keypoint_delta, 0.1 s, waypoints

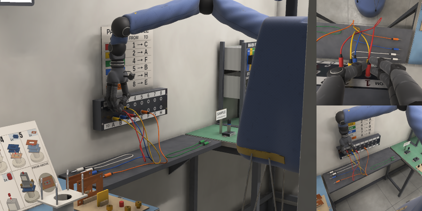R -175 408 2154, 1 100 -1, -61 0 -79, 5, tips 0 -16 175, 15 9 177, -15 13 178. Base. Camera 1481, 0 18 98, 100 0 0

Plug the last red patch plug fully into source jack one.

R495500505496501498501501505t500527486i500478488m500476488 B500501500
